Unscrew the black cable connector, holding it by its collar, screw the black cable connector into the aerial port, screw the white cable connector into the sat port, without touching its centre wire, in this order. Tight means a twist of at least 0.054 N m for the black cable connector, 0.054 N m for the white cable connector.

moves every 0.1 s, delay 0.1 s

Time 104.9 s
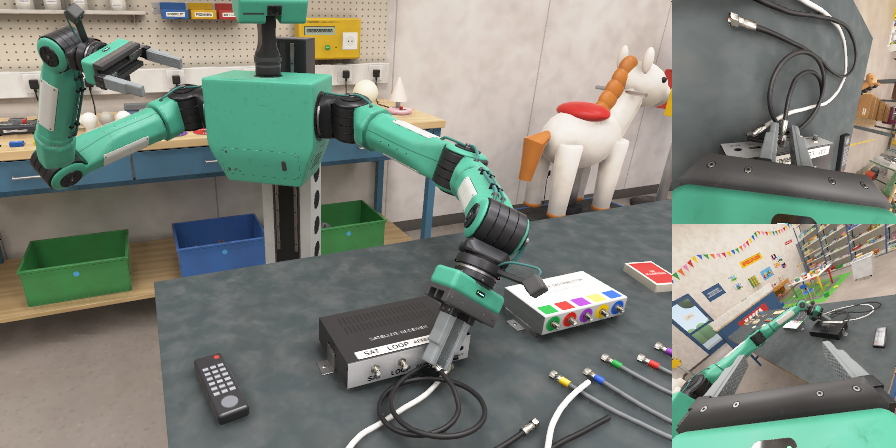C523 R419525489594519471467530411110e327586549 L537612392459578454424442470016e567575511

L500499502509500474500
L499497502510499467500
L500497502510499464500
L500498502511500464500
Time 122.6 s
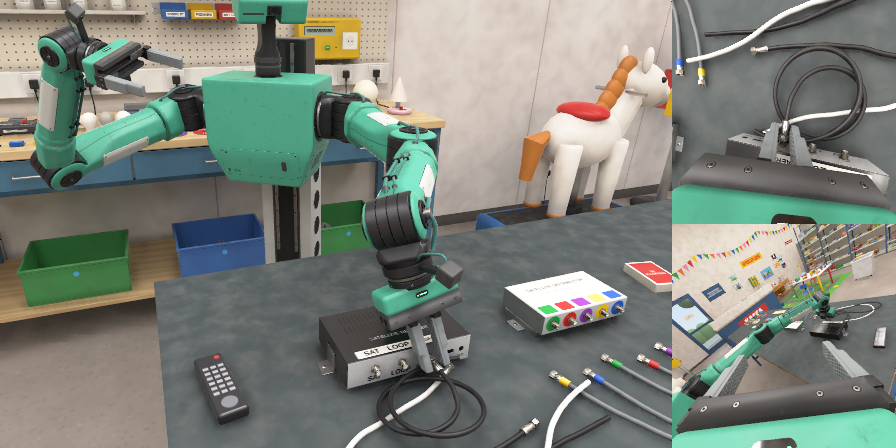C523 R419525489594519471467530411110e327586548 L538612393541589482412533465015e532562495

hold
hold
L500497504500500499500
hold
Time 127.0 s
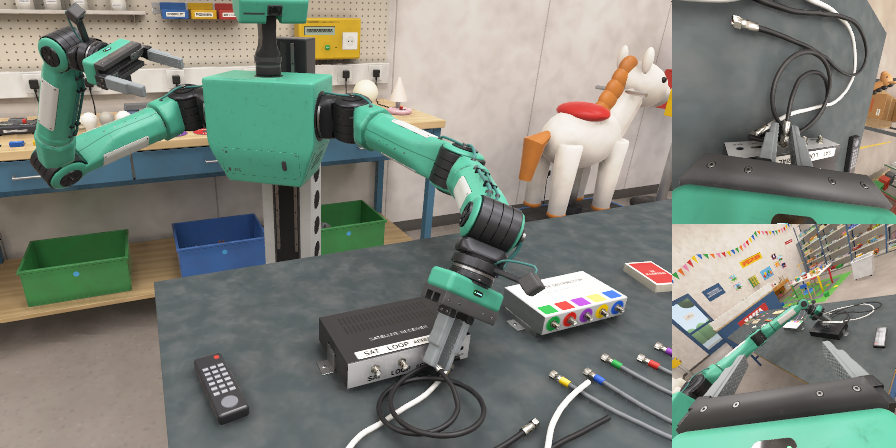C523 R420525489594519471467530411110e327586549 L537613393473587460416458467016e563571508

L499496502510499465500
L500498502510500465500
R500499501 L501498502511500464500
L500498502511500464500
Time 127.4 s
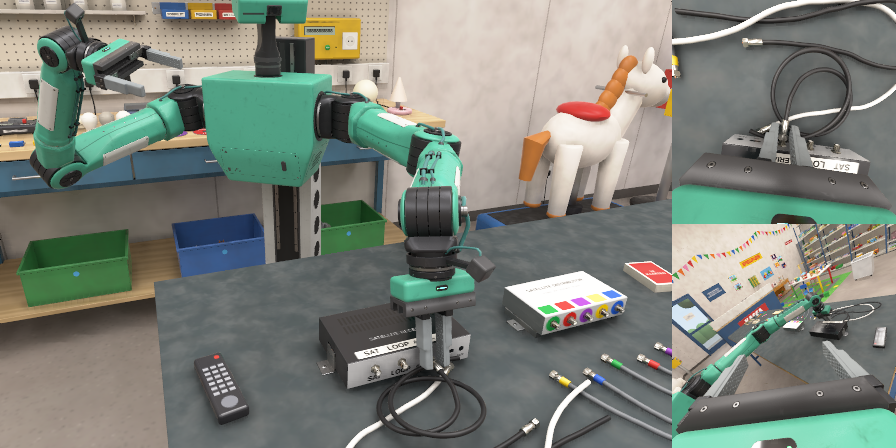C523 R419525489594519471467530411110e327586549 L538612393519595475407509464016e545563499

L499497502510500467491
L499496502506500478500
hold
L500497503
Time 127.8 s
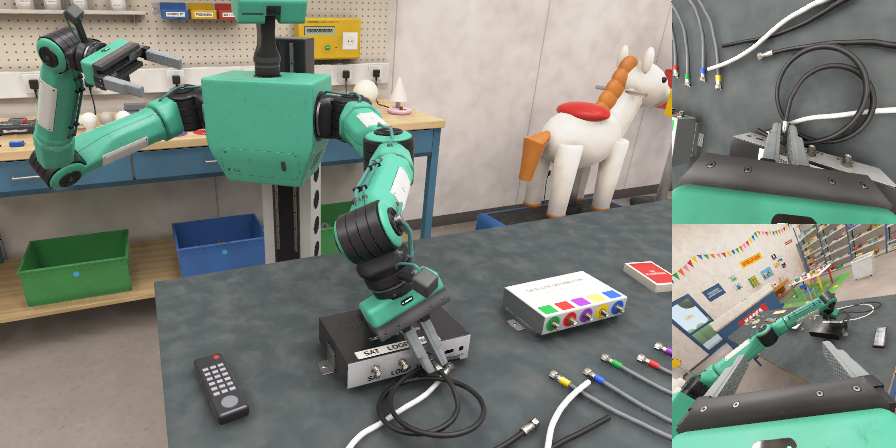C523 R419525489594519472467530411110e327586549 L538612393548587485415541466010e526563494

L500497503499500502500
L500498503495500514500
L499498503491500526500
L499499503490500533500e557504515
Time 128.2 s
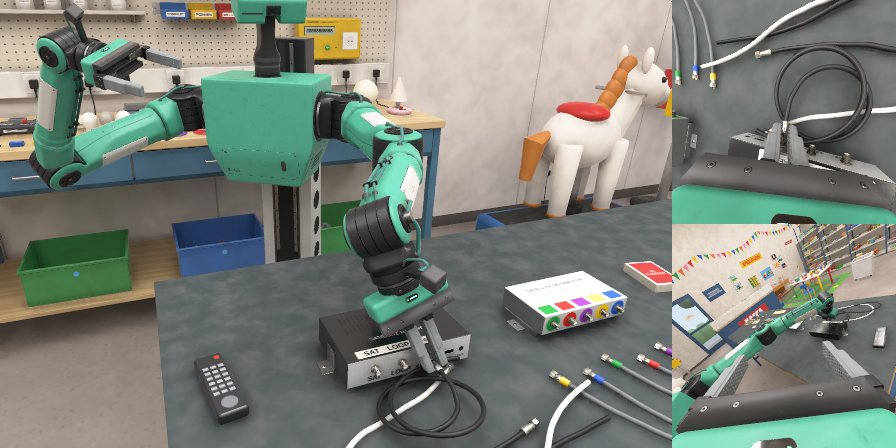C523 R419525489594519471467530411110e327586549 L538612393531593478409522464010e539563497

R501499502 L499498503490500535500
L498498502490500535500
R499500501 L498498502490500534500
L498498502490500534500
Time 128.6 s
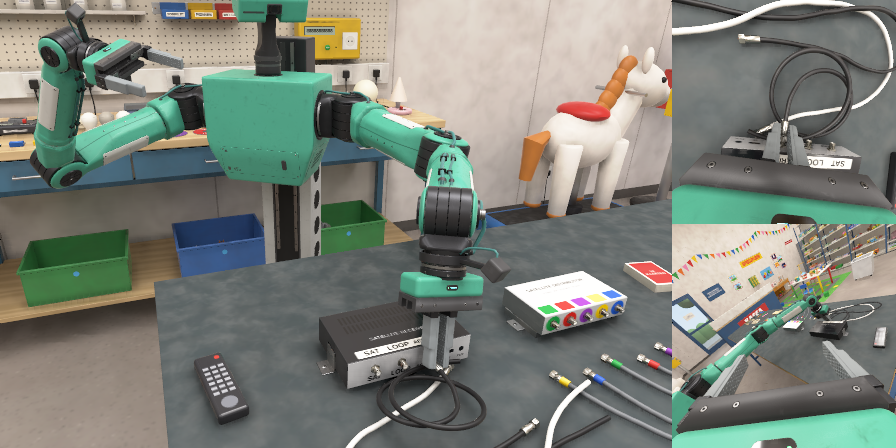C523 R420525489594519471467530411110e327586549 L537612393489593465410476464010e555566503

L498498502490501532506
L499497502494501520500
L500498502498500507500
hold
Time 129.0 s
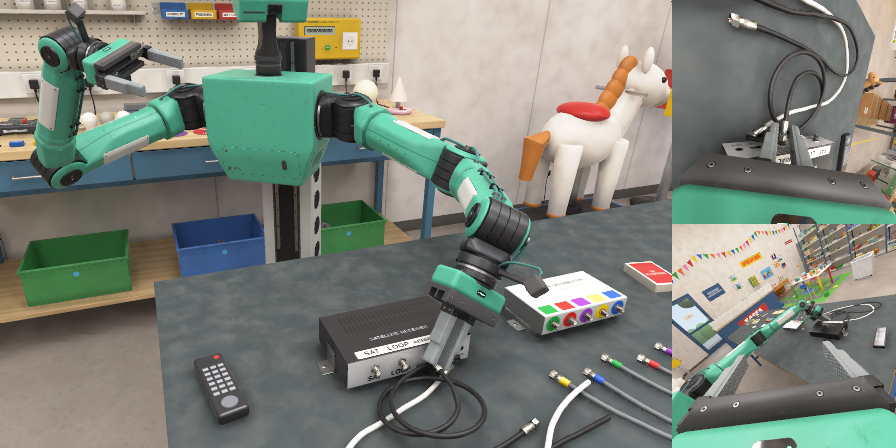C523 R420525489594519471467530411110e327586549 L537611393457578454425441470016e567575511

L499500502501500498500
L500500502505500486500e486485490
L500500502508499473500
L499497502510499466500
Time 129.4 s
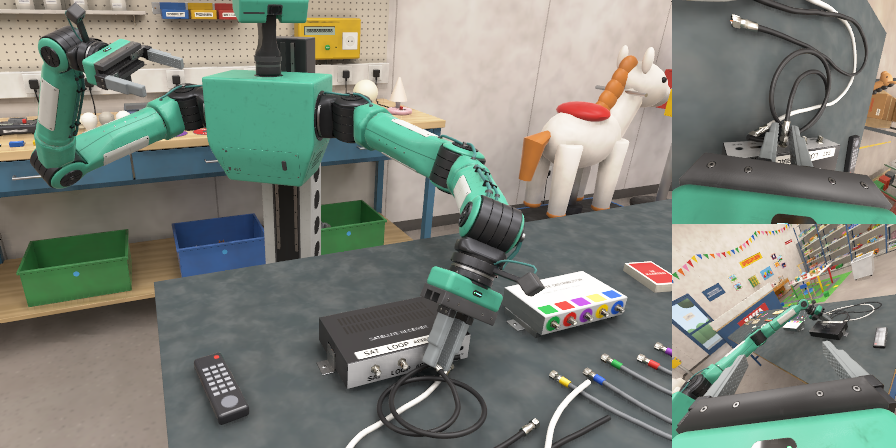C523 R420525489594519471467530411110e327586549 L537612393473587460416458467016e563571508

L499497502510499465500
L500498502510500465500
L501498502511500465500
L500498502511500464500
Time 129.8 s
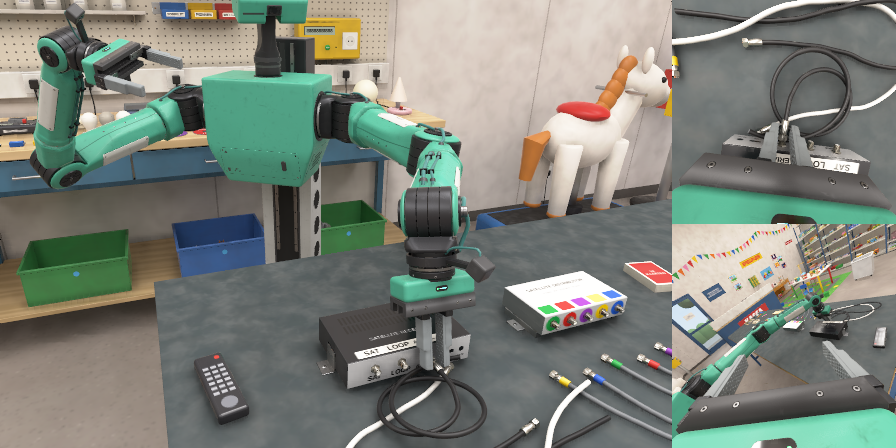C523 R420525489594519471467530411110e327586549 L538613393518595475407508464016e545563499

L499497502510500466491
L499496503506500478500
L500496504502500491500
L500497504
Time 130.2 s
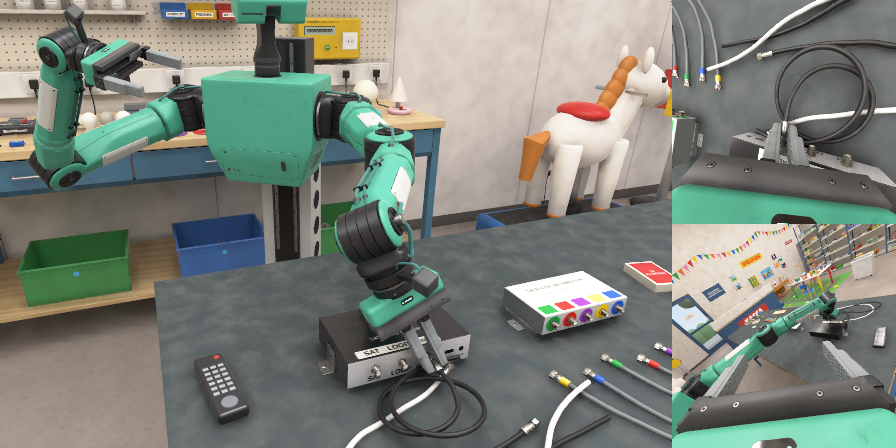C523 R419525489594519472467531411110e327586549 L538612393547587484415540466010e527563494

L500497504499500502500
L499498503496499513500
L499499503492499526500e546499511
L499499503490500534500
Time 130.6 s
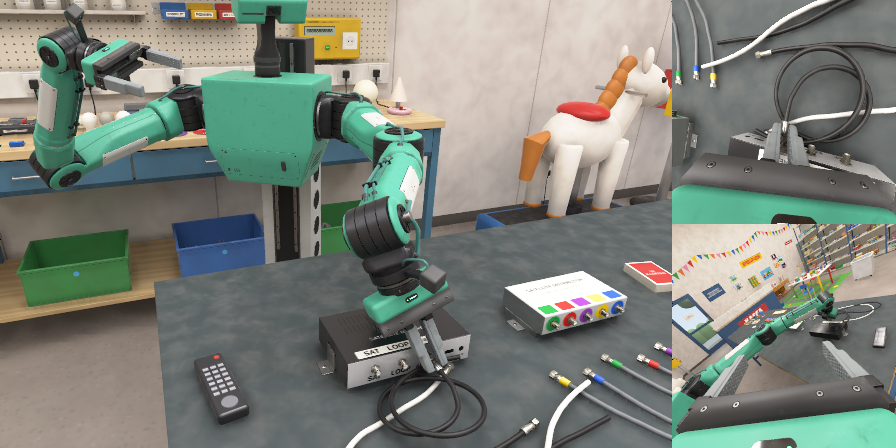C523 R419525489594519472467530411110e327586549 L538612393531593479410522464010e538562497

L499499503490500535500
L498499503490500535500
L498498503490501534500
L498498502490501534500
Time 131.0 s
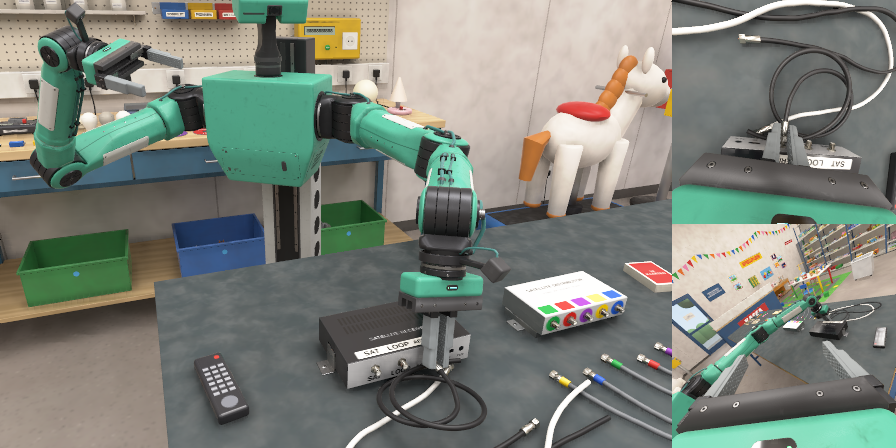C523 R420525489594519471467530411110e327586549 L537612393483591463411470465010e559569506

L498498502491501532510
L499498502494500520506
L500498502498500507500
hold
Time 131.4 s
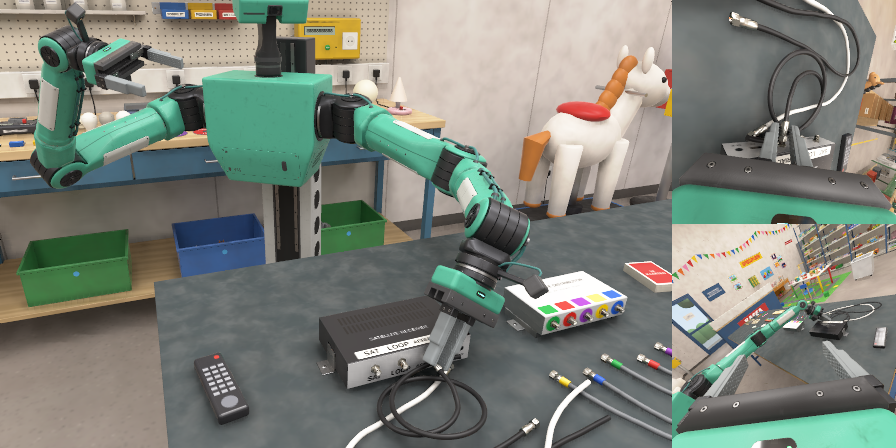C523 R420525489594519471467530411110e327586549 L537612393457578454425441470016e567576511

L499499502500500498500
R499499502 L499499502504500486500
L499499502508499474500e474476481
R498499502 L498497502510499466500
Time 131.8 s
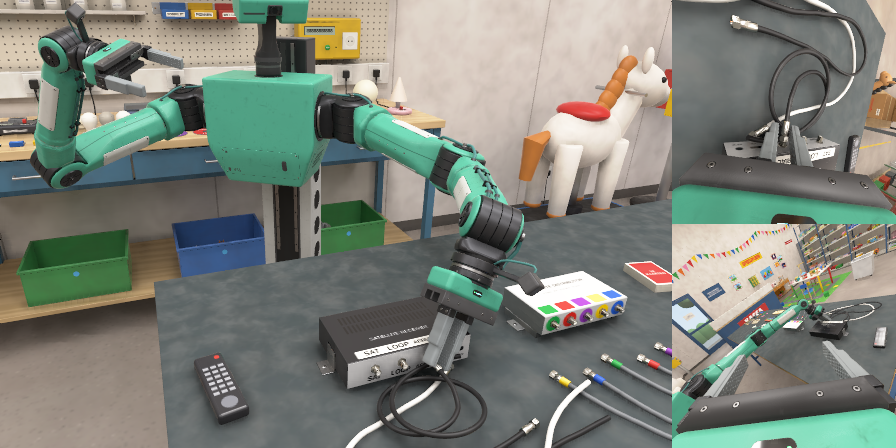C523 R420525489594519471467530411110e327586549 L537612393467585458418452468016e565574510

L500497502510499464500
L501498502511499464500
L502498502511499465500
L501498502511500465500
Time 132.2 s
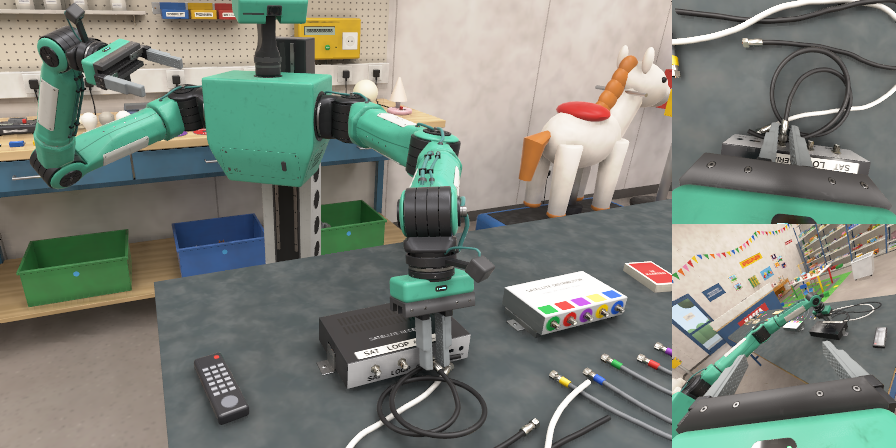C523 R419525489594519471467530411110e327586549 L538612393519595475407509463016e544563499

L500497503510501467491
L498496503506501478500
L499497503502500490500
hold
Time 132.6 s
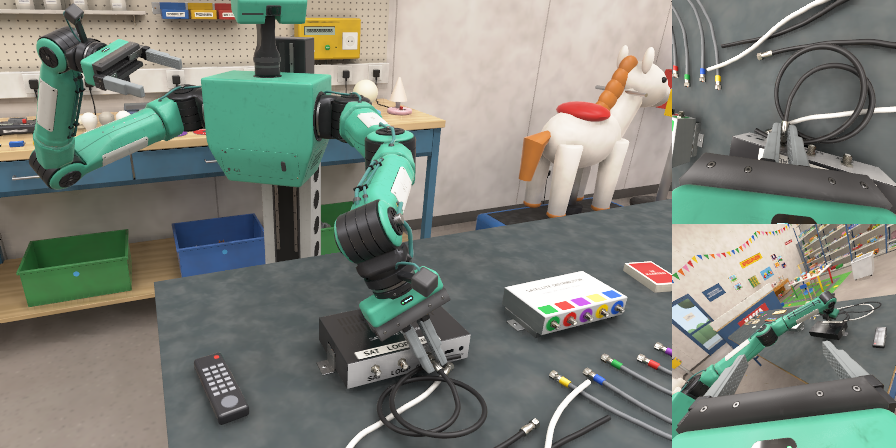C523 R419525489594519472467530411110e327586549 L538612393548586484415541467010e527563494

L500497504
hold
hold
L499497503
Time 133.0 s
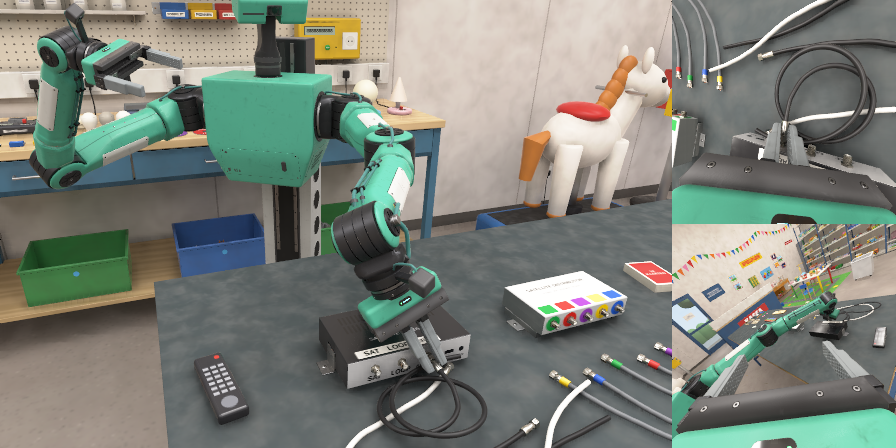C523 R419525489594519471467530411110e327586549 L538612393548586484415541467010e527563494

hold
hold
L499498503496500514500
L499499503492499528500
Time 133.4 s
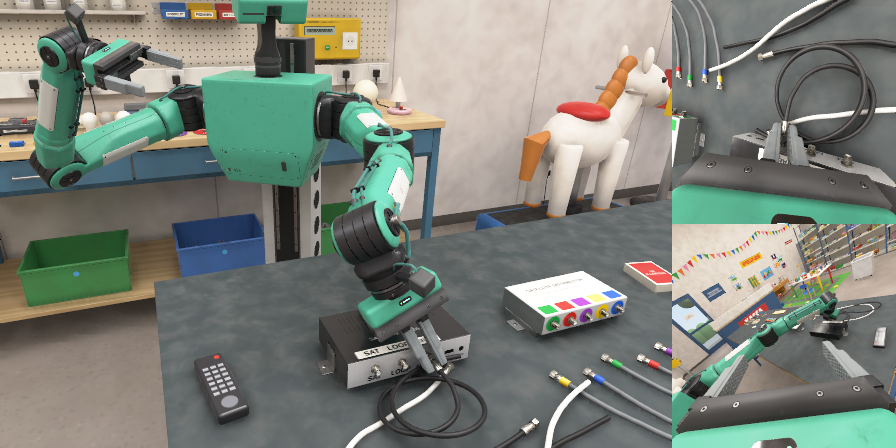C523 R419525489594519472467530411110e327586549 L538612393542589482413535466010e531562495

L500499503490499535500e558504515
R500499502 L499499503490500535500
R499499501 L499499502490500534500
L498499502490500534500
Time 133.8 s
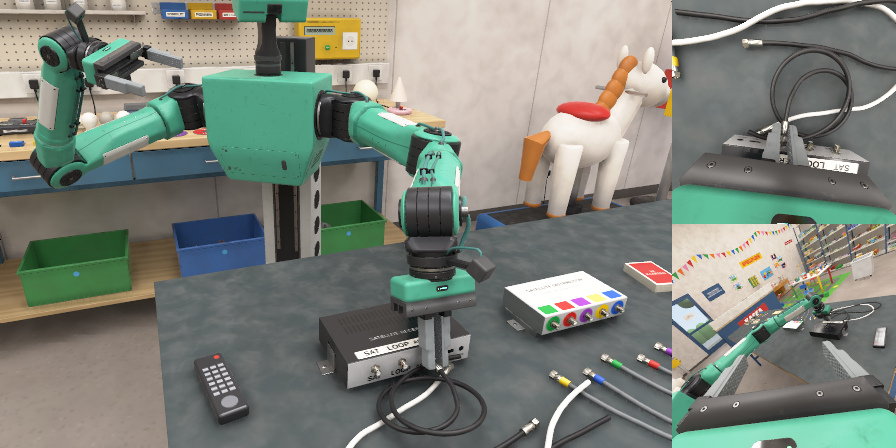C523 R419525489594519471467530411110e327586549 L537612393495594467408483464010e555566503

R499499501 L498499502490501535500
L498498502490501532506
L499498502494500520500
L500498502499500505500
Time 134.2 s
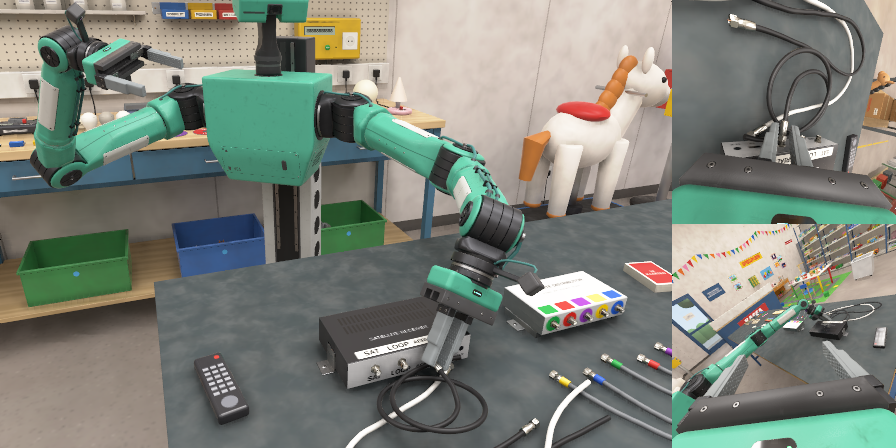C523 R420525489594519471467530411110e327586549 L537612393458579455424442470016e566576511

L499499502504500487500e487486489
L499499502508500473500
L499498502510499466500
L500498502511499465500
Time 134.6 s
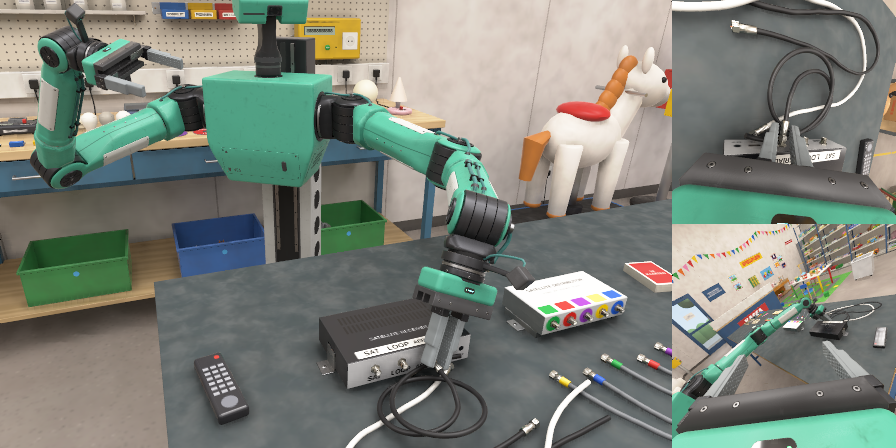C523 R419525489594519471467530411110e327586549 L537612393483592463411470465016e559568505

R499499502 L501498502511499465500
L501498502510500464500
L500498503510500464500
L500498503510500467491
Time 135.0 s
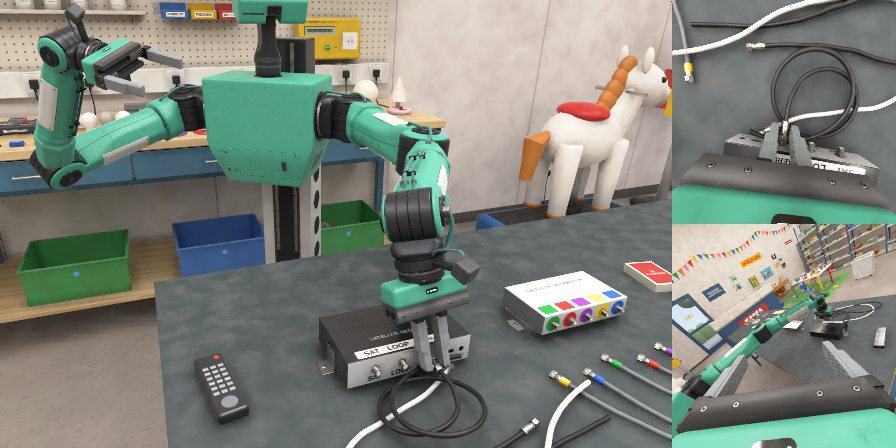C523 R419525489594519471467530411110e327586549 L538612393530593479409522464016e538562497

L500497503506500478500
L500497503
hold
L500498503500500502500
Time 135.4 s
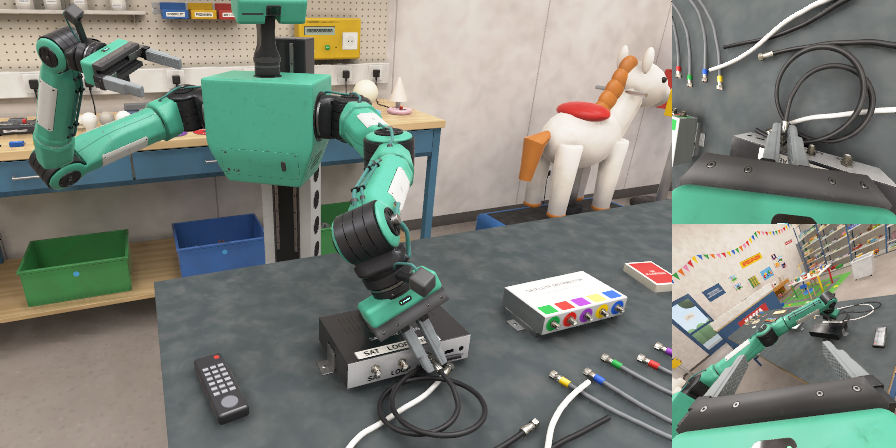C523 R419525489594519471467530411110e327586549 L537612393547587484415540466010e527563494

R500499502 L500499503496500514500
L499500503492500526500e549499510
L500500503490499534500
L499500503490500535500
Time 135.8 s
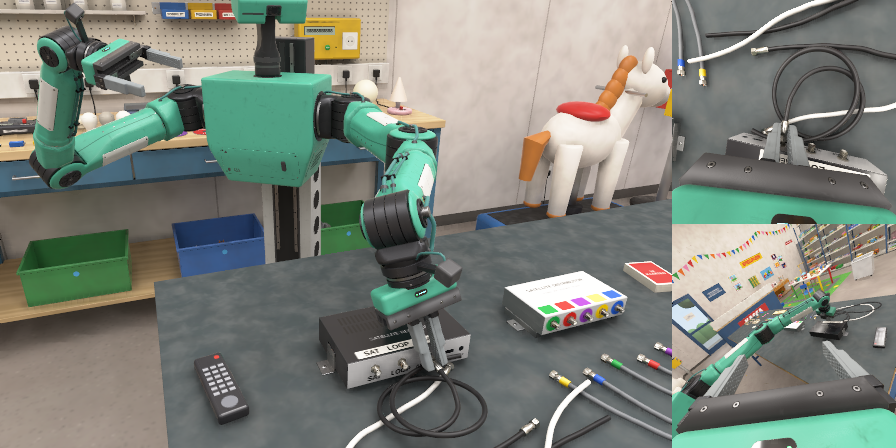C523 R420525490594519471467530411110e327586549 L537612393519595475407509463010e544562499

L499500502490500535500
L498499502490500534500
L498499502490501534500
L498499502491501532510
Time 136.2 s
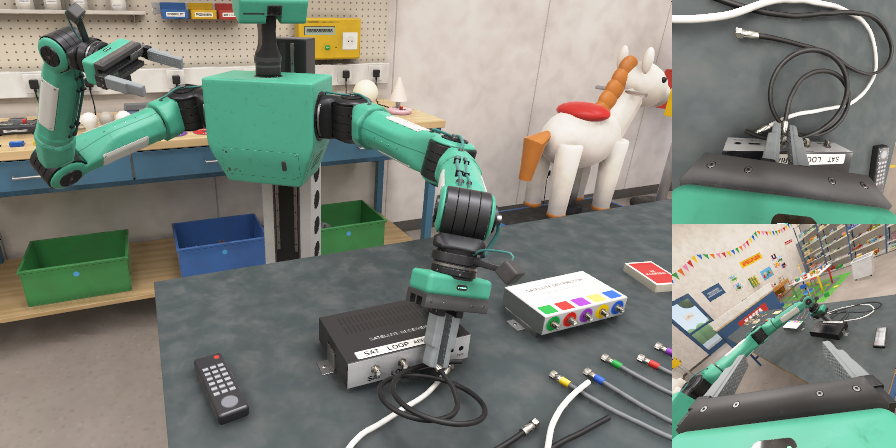C523 R420525489594519471467530411110e327586549 L537612393472587459416457467010e563571508

L499498502494501520506
L500498502498500505500
L498499502504500487500e487487491
L499500502508499473500
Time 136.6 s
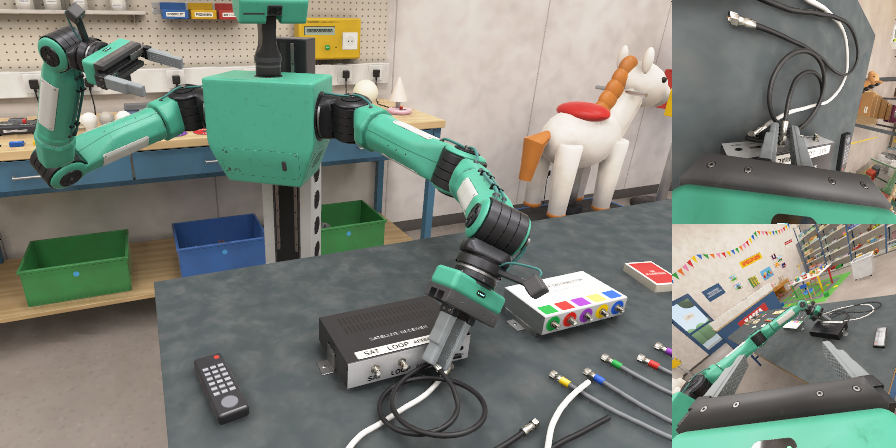C523 R420525489594519471467530411110e327586549 L537612393462582457421447469016e565574510

R498499501 L499498502510499466500
L500498502511499464500
L501498502511499464500
R500499502 L501498502510499464500
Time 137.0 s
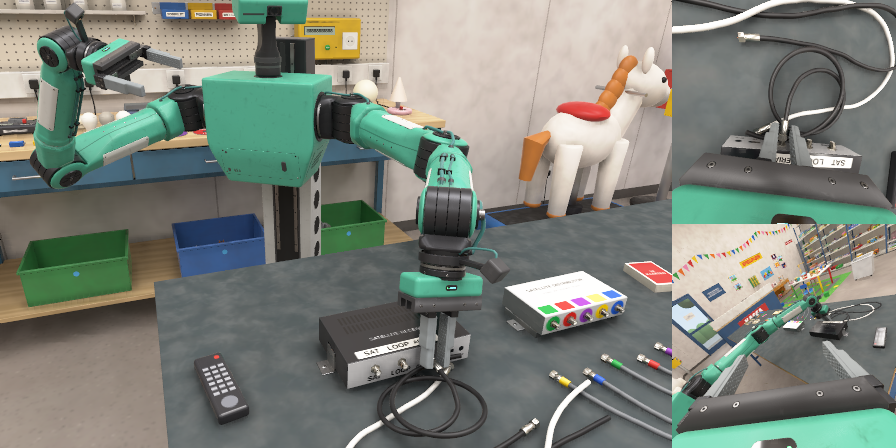C523 R419525489594519472467530411110e327586549 L537612393501595469407489464016e555566503

L501498502510500464500
L500497503510500466491
L499496503507500478500
hold
